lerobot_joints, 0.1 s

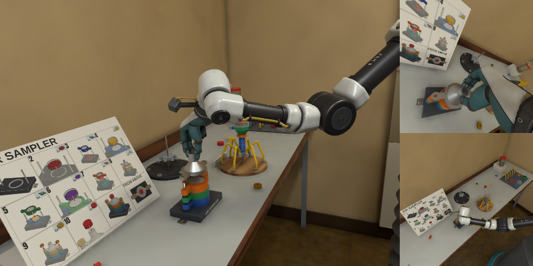R joints 44 11 62 -29 -94 68, 573 -429 172, -1 -1 -100, 16 -99 1, 16, tips 15 30 124, 24 63 125, 6 60 125, -10 43 56, -22 42 51. Torso joints 401. Base. Camera 836 325 461, -34 -90 -28, -92 37 -7
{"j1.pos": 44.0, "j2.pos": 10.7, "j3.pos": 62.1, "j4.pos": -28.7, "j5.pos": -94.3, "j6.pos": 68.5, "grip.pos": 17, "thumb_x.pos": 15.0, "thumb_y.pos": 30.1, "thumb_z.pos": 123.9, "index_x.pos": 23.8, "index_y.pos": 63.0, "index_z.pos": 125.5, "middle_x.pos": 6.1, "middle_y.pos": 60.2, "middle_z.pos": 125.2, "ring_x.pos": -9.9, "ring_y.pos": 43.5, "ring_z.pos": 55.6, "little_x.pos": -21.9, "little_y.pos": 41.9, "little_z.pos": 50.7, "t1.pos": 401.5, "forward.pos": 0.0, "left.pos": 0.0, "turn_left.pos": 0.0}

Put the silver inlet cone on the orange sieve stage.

{"j1.pos": 43.6, "j2.pos": 10.1, "j3.pos": 61.1, "j4.pos": -30.2, "j5.pos": -93.1, "j6.pos": 68.8, "grip.pos": 2, "thumb_x.pos": 18.0, "thumb_y.pos": 56.2, "thumb_z.pos": 113.8, "index_x.pos": 21.1, "index_y.pos": 47.4, "index_z.pos": 119.6, "middle_x.pos": 5.3, "middle_y.pos": 48.8, "middle_z.pos": 119.3, "ring_x.pos": -10.0, "ring_y.pos": 43.7, "ring_z.pos": 55.4, "little_x.pos": -21.5, "little_y.pos": 41.9, "little_z.pos": 50.7, "t1.pos": 401.5, "forward.pos": 0.0, "left.pos": -0.2, "turn_left.pos": 0.0}
